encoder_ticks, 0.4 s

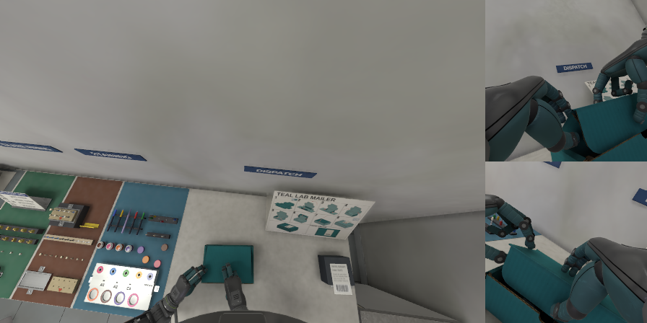R joints -42 12 -58 88 -110 -45 116, 60 66 106, 32 23 -92, 92 16 36, 54, tips 15 12 124, 24 80 125, 7 82 125, -10 41 62. L joints -28 40 -61 67 27 80 1, 74 172 108, 53 -68 -51, -57 17 -81, 25, tips 18 -26 124, 24 -65 125, 6 -65 125, -10 -41 66. Torso joints 674. Base. Head 0 66. Camera 219 0 965, 41 0 -91, 0 -100 0
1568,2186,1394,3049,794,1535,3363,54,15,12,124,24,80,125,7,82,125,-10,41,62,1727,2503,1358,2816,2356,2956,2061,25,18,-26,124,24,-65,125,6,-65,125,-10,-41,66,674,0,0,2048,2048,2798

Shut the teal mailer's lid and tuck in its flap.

1570,2186,1394,3045,794,1536,3365,39,15,18,124,24,77,125,6,78,125,-10,41,61,1714,2553,1343,2798,2378,3023,2078,23,16,-28,124,24,-66,125,6,-65,125,-10,-41,66,675,0,0,2048,2048,2798
